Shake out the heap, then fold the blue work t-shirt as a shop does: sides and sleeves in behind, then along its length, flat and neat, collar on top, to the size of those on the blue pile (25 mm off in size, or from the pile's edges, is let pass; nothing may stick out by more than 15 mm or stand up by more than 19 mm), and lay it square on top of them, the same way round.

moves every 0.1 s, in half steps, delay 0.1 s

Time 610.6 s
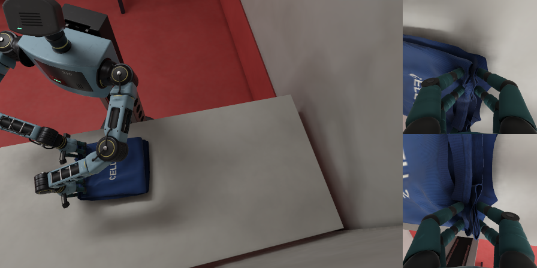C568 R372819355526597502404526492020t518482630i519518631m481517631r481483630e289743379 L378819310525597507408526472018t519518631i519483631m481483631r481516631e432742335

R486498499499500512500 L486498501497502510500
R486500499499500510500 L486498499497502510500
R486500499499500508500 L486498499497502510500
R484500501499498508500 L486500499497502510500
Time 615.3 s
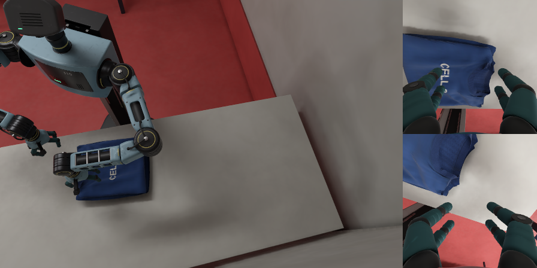C568 R346792352500600500419500441059t518462631i519537631m481537631r481462631e278722384 L393790317499600500403499476097t519557631i519444631m481444632r481556631e466731338

R476480498500480500500 L542472529
R476480500500480500500 L540472531i500499500
R476480500500480500500 L540472531
R476478500500480502500 L540470531
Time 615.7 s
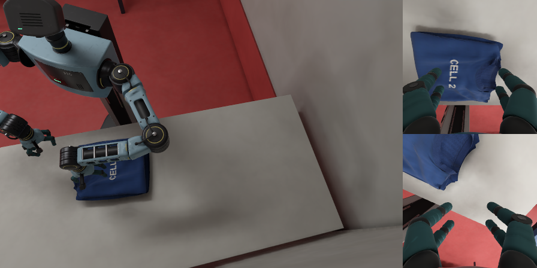C568 R342789352500600500426500433059t518462631i519537631m481538631r481462631e276721387 L400786322500600499403500477099t519558631i519442631m481443631r481557631e473729342

R476478500500480502500 L542470529502502500500
R474480500500480500500 L542472529
R476480500500480500500 L542472529502502498500
R474480500500480500500 L542472531
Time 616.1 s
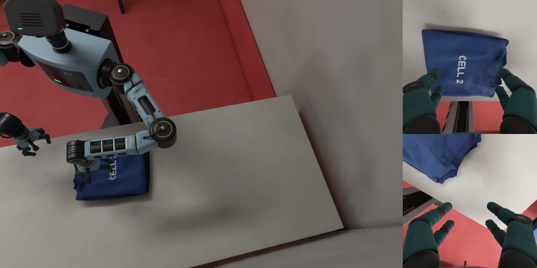C568 R338785352500600500434500425060t518462631i519537631m481538631r481462631e273720390 L406782326499600500402499478099t519558631i519442631m481443631r481557631e480727346

R476480500500482500500 L538472529500502498500
R482486501500486500500 L529480522
hold
R496496502
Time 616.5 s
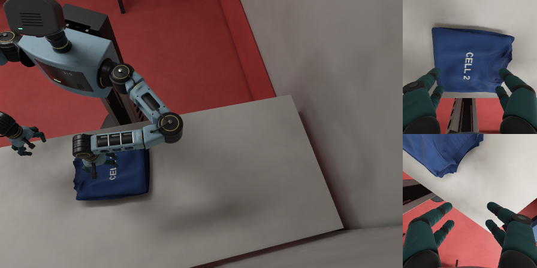C568 R335783351500600500441500419060t518462631i519537631m481538631r481462631e271719393 L412778330500600499402500479099t519558631i519442631m481443631r481557631e485726351

hold
hold
hold
R525494510500494498500t500494500i500506500m500506500r500494500e511492487 L506496498498486498500t500506500i500494500m500494500r500506500e498492498
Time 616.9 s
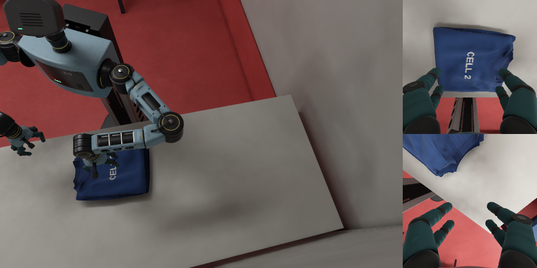C568 R335782351500600500442500418060t518462631i519537631m481538631r481462631e271719393 L412778330500600500402500479099t519558631i519442631m481443631r481557631e486726351

R553490515498486494500t500482500i500518500m500518500r500482500e522488475 L512492493496472494500t500508500i500492500m500491500r500509500
R575486521499480492500t500476501i500524501m500524501r500476501e526494468 L517490487497460492500t500507500
R583484521499478490500i500521501m500521500r500480501e532496464 L519488485495456492500
R585484523499476488500t500489499i500514499m500514499r500486499 L519488485495456492500r500501500
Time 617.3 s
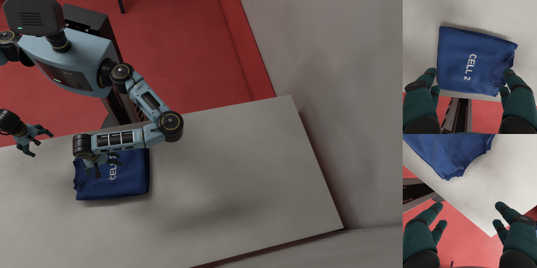C568 R342781353503600499448501415099t518441632i519556632m481556632r481444632e273717390 L414777328503600499406503465111t519566631i519434631m481434631r481566631e486725351

R585484523499476488500t500495499r500493499 L519488485495456492500
R583484523499476488500 L519488487495454490500
R583484523499476488500t500499500 L519488487495454490500
R585484523499476488500i500501500 L519488485495454490500
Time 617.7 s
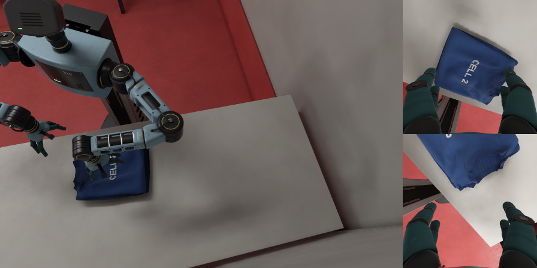C568 R356779356509600499460503409112t518434631i519565631m481566631r481434631e279717384 L418775326508600497418505443111t519566631i519434631m481433631r481566631e486724351

R585484523499476488500 L519488485495454492500
R585484523499476488500 L519488485495454490500
R585484523499478488500 L519488487495454490500
R585484523499478488500e554496467 L517488487495456490500
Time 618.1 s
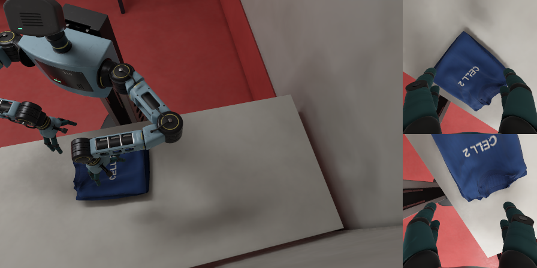C568 R370776360515599500472504404112t518434631i519566631m481566631r481433631e286717378 L421773323514599498436507424111t519566631i519434631m481433631r481566631e485724350

R585484523499478488500 L517488487495456490500
R583484523499476488500 L519488485495456490500
R583484523497476488500 L519490485495454492500
R583484523497476488500 L519488485495454492500
